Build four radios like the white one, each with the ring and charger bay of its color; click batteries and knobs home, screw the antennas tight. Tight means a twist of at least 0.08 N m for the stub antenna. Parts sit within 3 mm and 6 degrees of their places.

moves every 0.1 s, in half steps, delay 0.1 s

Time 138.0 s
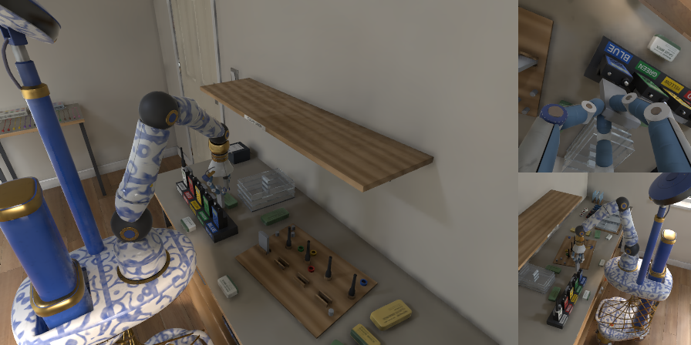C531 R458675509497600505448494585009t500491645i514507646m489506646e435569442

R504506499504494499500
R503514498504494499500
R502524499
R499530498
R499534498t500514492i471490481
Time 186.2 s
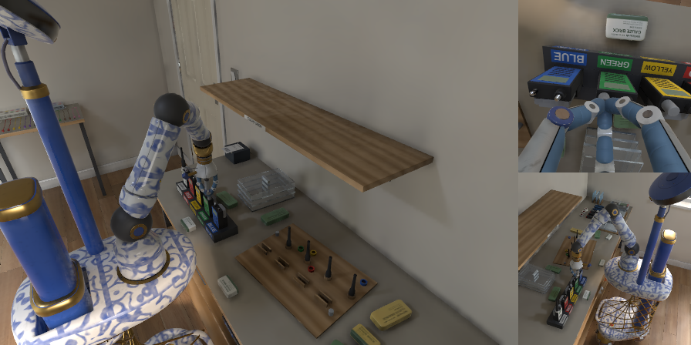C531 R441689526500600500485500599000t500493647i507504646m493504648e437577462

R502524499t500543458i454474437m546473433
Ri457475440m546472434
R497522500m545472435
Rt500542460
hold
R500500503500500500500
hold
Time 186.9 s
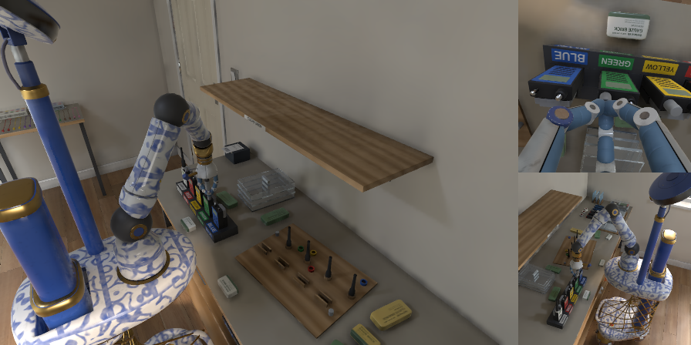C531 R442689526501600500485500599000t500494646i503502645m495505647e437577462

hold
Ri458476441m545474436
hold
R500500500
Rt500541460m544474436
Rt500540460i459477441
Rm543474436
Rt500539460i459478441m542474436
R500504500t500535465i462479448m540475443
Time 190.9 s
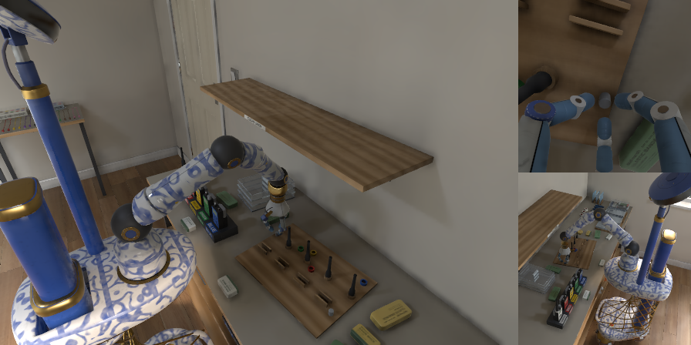C531 R512719502500600500459500591028t500478646i519511647m481511646e474604452

R499520498
hold
hold
hold
Rt500504500i496497500m504498500
hold
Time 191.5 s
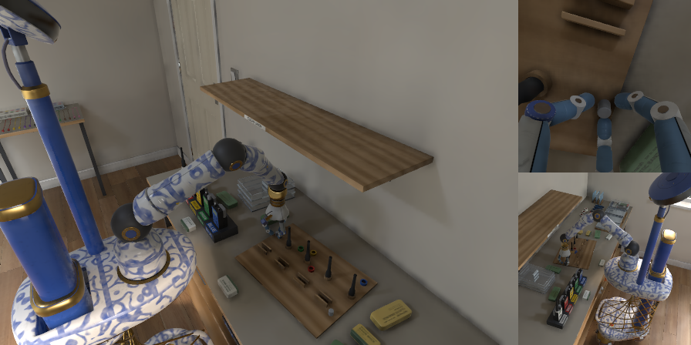C531 R512723502500600500459500591028t500478646i519511647m481511646e475607453

Ri496497500m504498500
Rt500504501i495497500m504498500
Rt500504501i495497500m504498500
Rt500504500i495497500m504498500
Rt500506500i495497500m504497500
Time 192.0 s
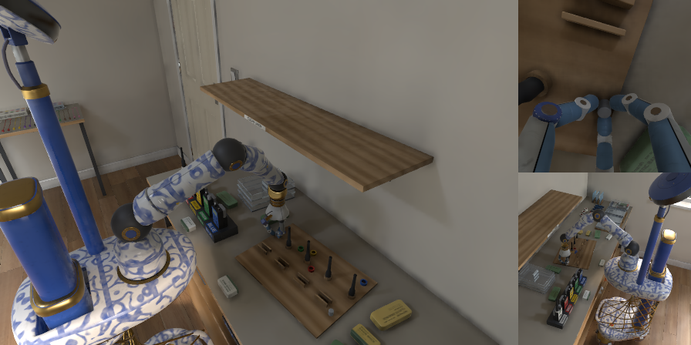C531 R512723502500600500459500591016t500484647i513507647m486508647e475607453

Rt500503498i496498498m503498498
Rt500508496i490495494m509495494
Rt500512493i484491489m515491490
R500490500t500513493i484490489m517491490
R500470500m516491491
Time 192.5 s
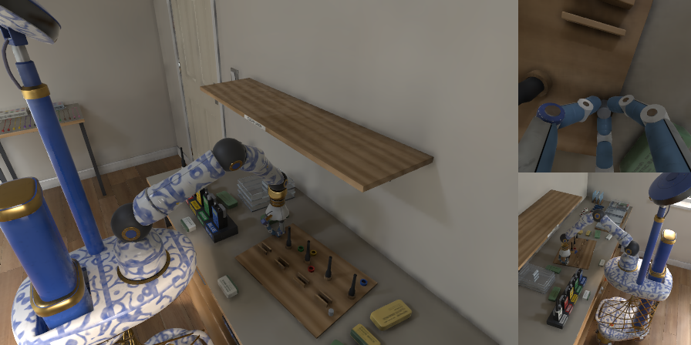C531 R512723502500600500459500591010t500487646i510506646m488507646e475607453

R491450502i485491490
R478434502500504500500e478458482
R458426502500506500500
R437422504501508502500
R418426506500510503500
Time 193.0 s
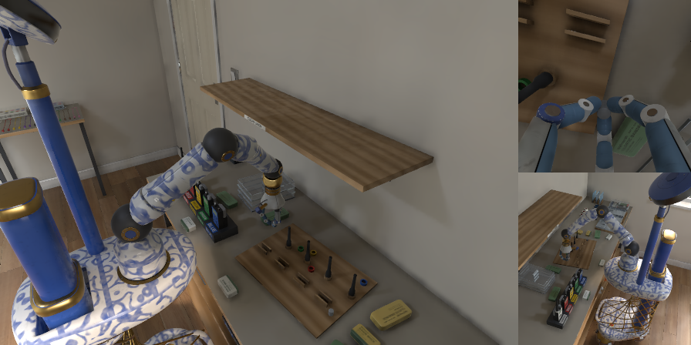C531 R506707503501600500462500592010t500487646i510506646m488507646e469598450

R407432508498512501500
R401440507498514501500
R397442508500514503500
R397444508500512503500
R395446507500512503500
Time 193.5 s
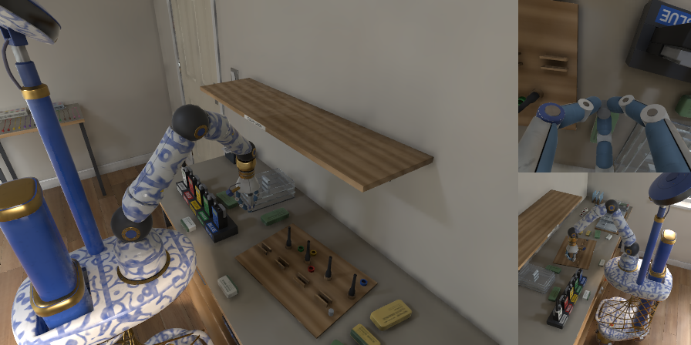C531 R481691504501600500473500596010t500487646i510506646m488507646e452580448

R398454507500514503500
R404464508500512503500
R419480508500510503500
R440500505500508503500
R464518503
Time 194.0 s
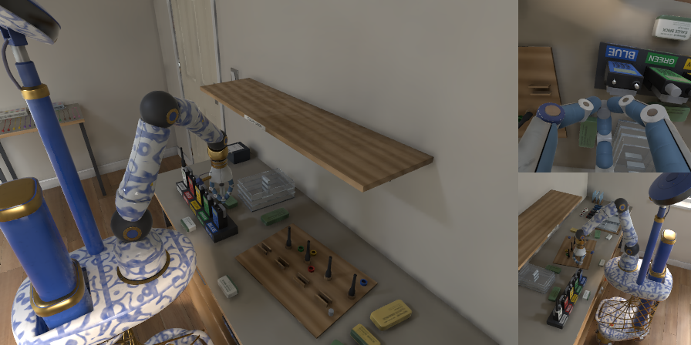C531 R457682506501600500483500598010t500487646i510506646m488507646e434570446

R481530502
R493526501
R497514500
R500504500500502500500
R500500500
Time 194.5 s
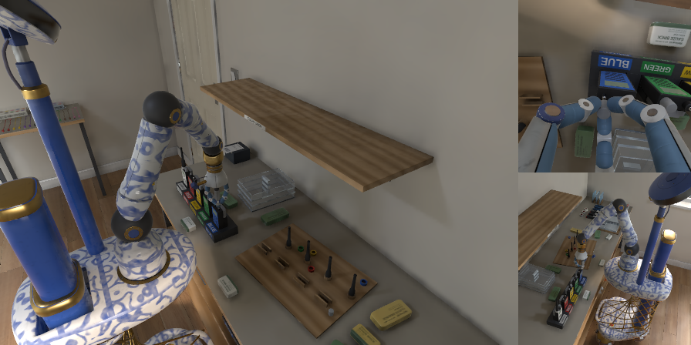C531 R453687506500600500484500599010t500487646i510506646m488507646e435571448

hold
R499502498
R499506498
R499510498
R497510500
R497510500
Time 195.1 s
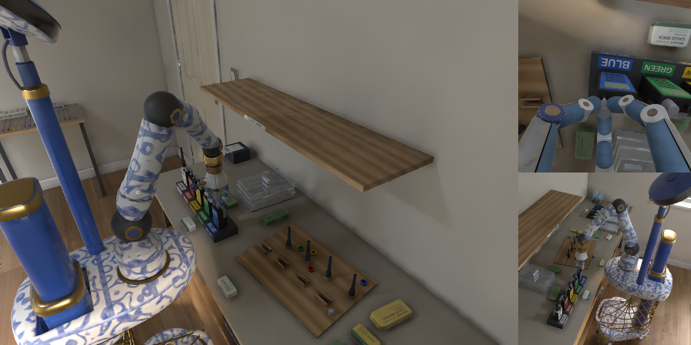C531 R453688506500600500485500599010t500487646i510506646m488507646e435571449

R500510500
R502510499
R500508500
R500508500
R500510500m516492491
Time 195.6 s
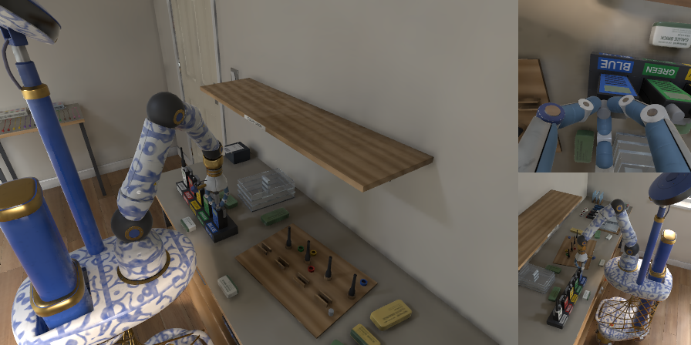C531 R453691506500600500485500599010t500487646i510506646m488507646e436572450

R500510500
R500508500
hold
hold
Rt500509496i488492493m513493493
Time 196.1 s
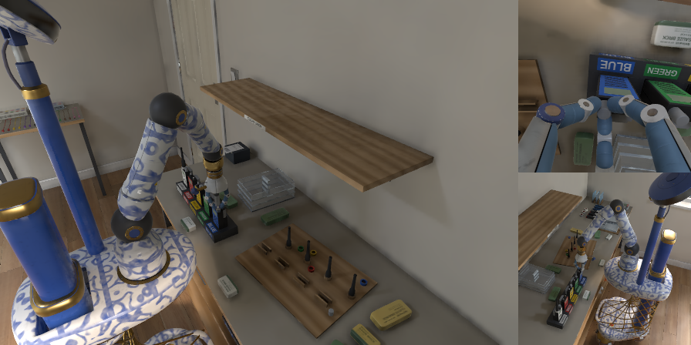C531 R453693506500600500485500599010t500487646i510506646m488507646e438573451

Rt500504499i495497498m505497498
Rt500499500i501500500m499500500
Ri501501500m499501500
Rt500498499i501501499m499501499
Rt500498500i502501500m498501500
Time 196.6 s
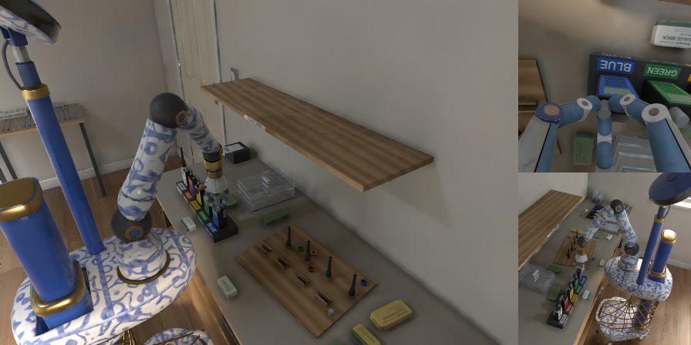C531 R453693506500600500485500599014t500485646i512507647m486508646e437573451

R500492500t500496500i503502500m497502500
R500482500
R502474499i504502500
R503472500t500499500
R503480500t500499500
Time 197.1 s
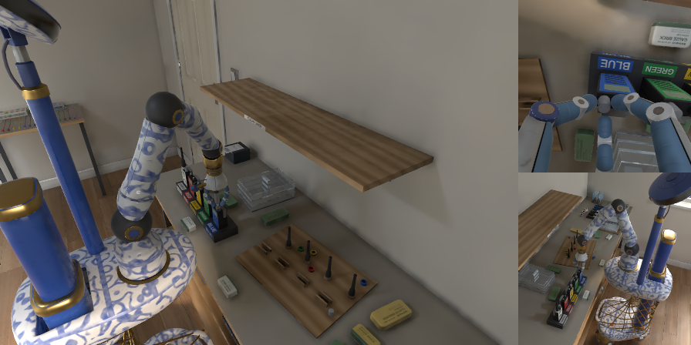C531 R453689506500600500485500599022t500481646i516509646m483510646e436572449

hold
hold
hold
Rt500504500i496498500m503498500
hold
Rt500504500i496498500m503498500
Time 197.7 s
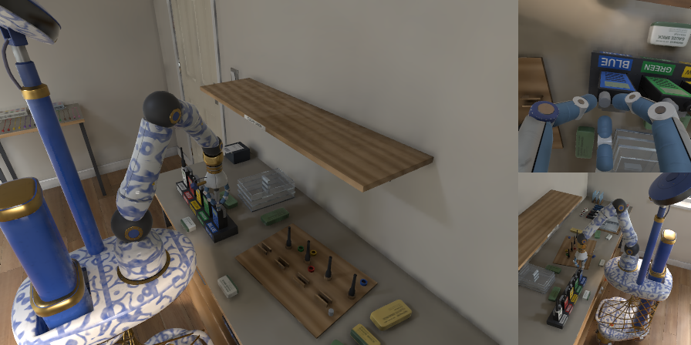C531 R453687506500600500485500599020t500482646i516509647m484509646e435571448

Rt500504500i496498500m504498500
Rt500504500i496498500m503498500
R500502500t500504500i496497500m504498500
Rt500504500i496497500m504498500
Rt500504500i496497500m504498500
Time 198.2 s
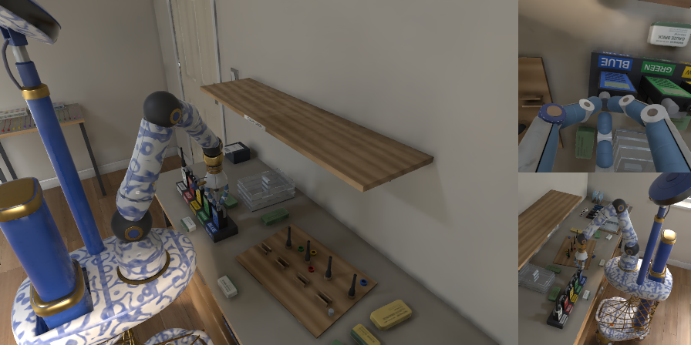C531 R453688506500600500485500599008t500488646i510506647m489507646e435571448

R500502500t500504500i495498500m504498500
R500504500t500504500i495498500m504497500
R500508500t500504500m504497500
R500512500t500501500i498498499m501499500
R502514499t500504498i494496497m506497497
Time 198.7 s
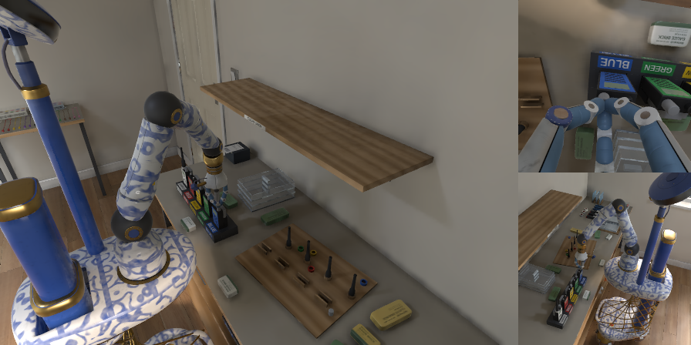C531 R453688506500600500485500599000t500492647i506504647m492504648e435571449

R502516499t500505498i493496497
R503520498t500509496i488494494m511494494
R503524498t500509495i487493493m512494493
Rt500510494i486493492m513493492
Rt500511494i486492492m514493491
